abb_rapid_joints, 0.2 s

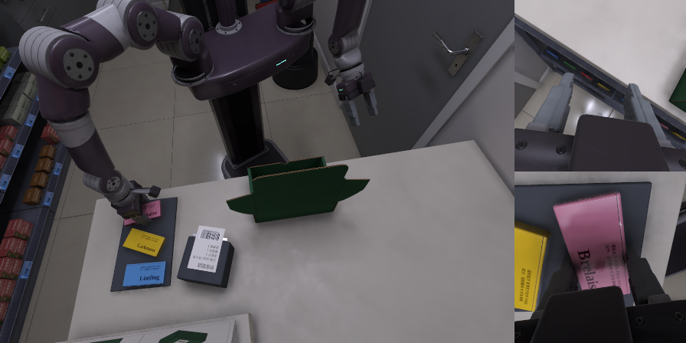R joints 58 49 21 93 -1 17 50, 271 -527 881, 0 -1 -100, -96 29 0, 56. L joints 1 9 49 121 0 -41 -1, 420 191 994, 65 1 -76, 0 -100 -1, 60. Torso joints 801. Base. Camera 731 -316 1605, -46 19 -87, 51 85 -9
T_ROB_R: MoveAbsJ [57.9,48.7,20.6,92.9,-0.7,17.5,49.8], vmax, fine, tool0;
T_ROB_R: g_MoveTo 56.4;
T_ROB_L: MoveAbsJ [0.6,9.3,49.2,121.5,0.0,-40.7,-0.6], vmax, fine, tool0;
T_ROB_L: g_MoveTo 60.2;
Set_torso [801.0];
Set_base [0.0,0.0,0.0];

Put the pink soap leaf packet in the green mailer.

T_ROB_R: MoveAbsJ [57.9,48.8,20.5,92.9,-0.8,17.6,49.9], vmax, fine, tool0;
T_ROB_R: g_MoveTo 43.2;
Set_base [0.0,-0.1,0.0];
